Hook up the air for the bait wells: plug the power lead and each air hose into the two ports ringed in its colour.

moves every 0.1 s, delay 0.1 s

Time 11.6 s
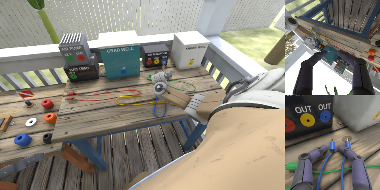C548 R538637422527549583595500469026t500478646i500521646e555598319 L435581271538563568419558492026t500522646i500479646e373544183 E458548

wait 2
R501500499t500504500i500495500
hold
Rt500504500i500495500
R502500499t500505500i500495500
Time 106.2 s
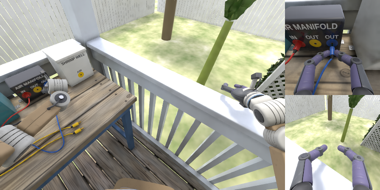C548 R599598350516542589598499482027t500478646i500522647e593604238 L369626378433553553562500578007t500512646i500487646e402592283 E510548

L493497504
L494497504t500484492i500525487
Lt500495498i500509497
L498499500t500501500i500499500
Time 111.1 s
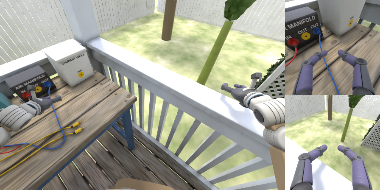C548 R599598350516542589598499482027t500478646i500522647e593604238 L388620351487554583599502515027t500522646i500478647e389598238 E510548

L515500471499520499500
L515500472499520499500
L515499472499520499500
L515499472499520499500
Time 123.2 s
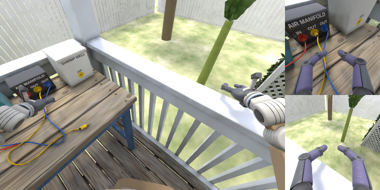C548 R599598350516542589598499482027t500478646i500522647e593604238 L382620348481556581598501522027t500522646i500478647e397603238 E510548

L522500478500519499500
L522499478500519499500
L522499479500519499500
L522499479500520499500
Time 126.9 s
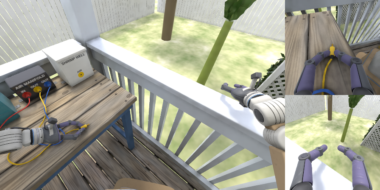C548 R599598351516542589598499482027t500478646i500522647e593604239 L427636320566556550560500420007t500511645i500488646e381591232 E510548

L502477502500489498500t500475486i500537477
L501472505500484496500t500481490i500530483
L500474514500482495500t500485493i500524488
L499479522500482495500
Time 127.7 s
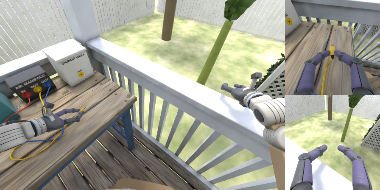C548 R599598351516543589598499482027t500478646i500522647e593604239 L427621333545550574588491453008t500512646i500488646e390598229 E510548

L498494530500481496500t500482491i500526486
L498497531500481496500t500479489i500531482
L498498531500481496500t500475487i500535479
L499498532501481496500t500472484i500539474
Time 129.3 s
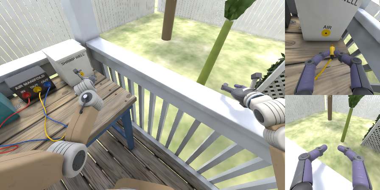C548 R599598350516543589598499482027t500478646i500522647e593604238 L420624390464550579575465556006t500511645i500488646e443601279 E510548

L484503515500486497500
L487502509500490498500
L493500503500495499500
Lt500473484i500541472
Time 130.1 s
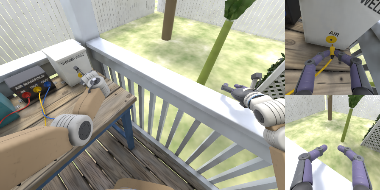C548 R599598350516542589598499482027t500478646i500522647e593604238 L414626397450552569559462571007t500512646i500487646e446589293 E510548

L493499502i500532481
L491499503500499500500
L491498504
L491497504
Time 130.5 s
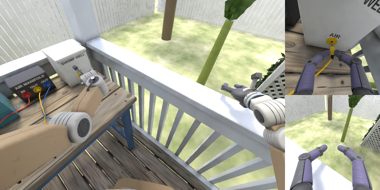C548 R599598350516542589598499482027t500478646i500522647e593604238 L411626399449553568559463572007t500512646i500488646e445587295 E510548

L491498504
L492497505
L492497505t500482491i500528485
Lt500494497i500510496
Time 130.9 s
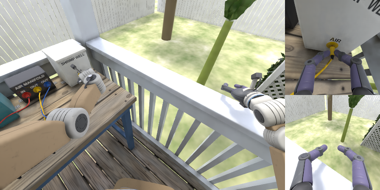C548 R599598350516542589598499482027t500478646i500522647e592604238 L408626401449553568558463572007t500512646i500488646e443585298 E510548

L496497500t500501500i500499500
Lt500503500i500497500
L498499499t500505500i500496500
L503499495500502500500
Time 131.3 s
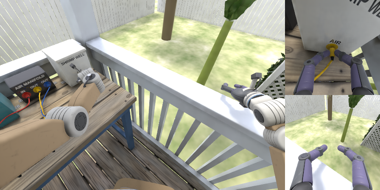C548 R599598350516543589598499482027t500478646i500522647e593604238 L407626402449553568558463572011t500513646i500485646e442585298 E510548

L509500491501503501500
L511501490501502501500t500501500
L510501491t500501500
L506500494
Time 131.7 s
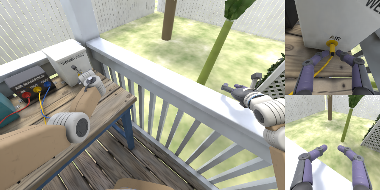C548 R599598350516542589598499482027t500478646i500522647e593604238 L410626399451552570561463570018t500517646i500483646e444588294 E510548

hold
hold
Lt500496500i500504500
hold
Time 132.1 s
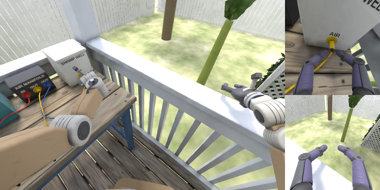C548 R599598350516542589598499482027t500478646i500522647e593604238 L412627398451552570561463570018t500518646i500483646e445589293 E510548

Lt500496500i500504500
Lt500496500i500505500
Lt500496500i500505500
Lt500496499i500508497
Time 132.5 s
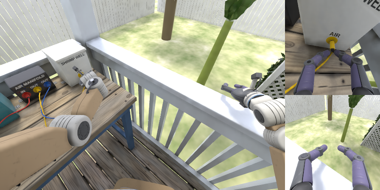C548 R599598350516542589598499482027t500478646i500522647e593604238 L412627398451552570561463570009t500512646i500486647e445589293 E510548

Lt500482491i500528485
Lt500479489i500532482
L499498499t500484492i500523488
L497498501t500488495i500517492
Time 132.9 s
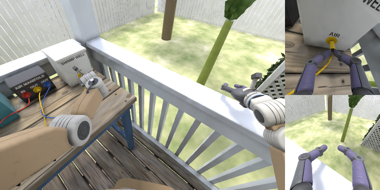C548 R599598350516542589598499482027t500478646i500522647e593604238 L412627398451552570561463570002t500510645i500491645e445589293 E510548

L493498504t500493497i500511496
L485497508t500494498i500509497
L478496512i500510496
L479496510t500493497i500512495
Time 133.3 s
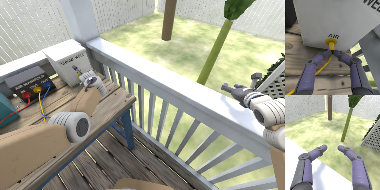C548 R599598350516542589598500482027t500478646i500522647e592604238 L409627400451553570561463570003t500510645i500490645e443588295 E510548

L487496507501500500500t500497499i500507498
hold
hold
L494497503501500501500e495499502
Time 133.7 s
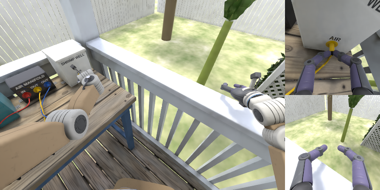C548 R599598351516542589598500482027t500478646i500522647e592604239 L408627402452553569561463570003t500509644i500489644e441587298 E510548

L499498499500500500500t500501500i500503500
L499498498t500508501i500496501
L499497498500501500500t500512502i500490502
L502494494500503502500t500512502i500489502
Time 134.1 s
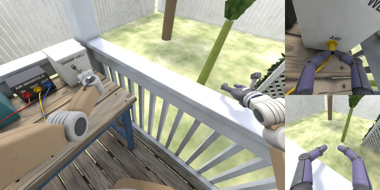C548 R599598350516543589598499482027t500478646i500522647e593604238 L409627400452554569561464571009t500514645i500488645e442588296 E510548

L506491489500506503500t500507501i500491501
L511489482501511505500t500502500i500496500
L515486477501514506500i500499500
L518487475501516507500
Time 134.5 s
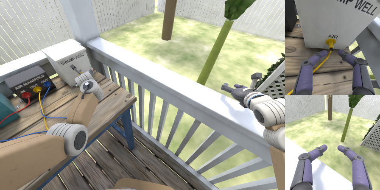C548 R599598350516542589598499482027t500478646i500522647e593604238 L413623395458551575571467562028t500522646i500478647e442594288 E510548

L519490476501517508500
L520492477501517508500
L520494478501517507500
L521494478501517507500e485513471
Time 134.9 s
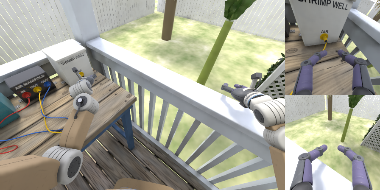C548 R599598350516542589598499482027t500478646i500522647e593604238 L422619385473546584587475542027t500522646i500478647e439604273 E510548

L521494478501517507500
L520495478501517507500
L520495478500518507500
L521494479501518507500
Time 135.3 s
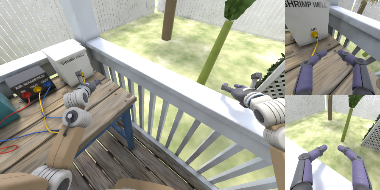C548 R599598350516542589598499482027t500478646i500522647e593604238 L432617376490544589597485518027t500522646i500478647e432609261 E510548

L520494479501517507500
L520495479501517507500
L519495480500516507500
L515496484500513505500
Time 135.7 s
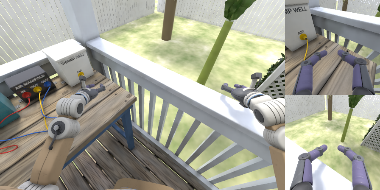C548 R599598350516542589598499482027t500478646i500522647e593604238 L441615367508543590600496493027t500522646i500478647e426611252 E510548

L510497490501509503500
L505497495501505501500
hold
L500499500
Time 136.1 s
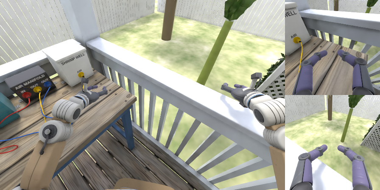C548 R599598350516542589598499482027t500478646i500522647e593604238 L445614363516543589598501482027t500522646i500478647e421611249 E510548

hold
hold
hold
hold
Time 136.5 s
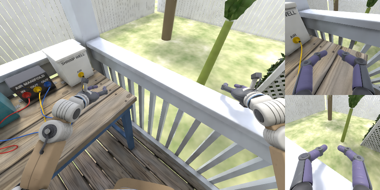C548 R599598350516542589598499482027t500478646i500522647e593604238 L445614364516543589598500482027t500522646i500478647e421611249 E510548

hold
hold
hold
hold
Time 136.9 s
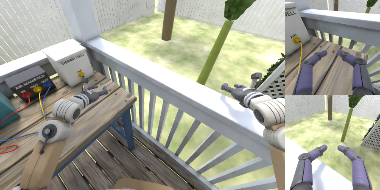C548 R599598350516542589598499482027t500478646i500522647e593604238 L445614364516543589598500482027t500522646i500478647e421611249 E510548

done
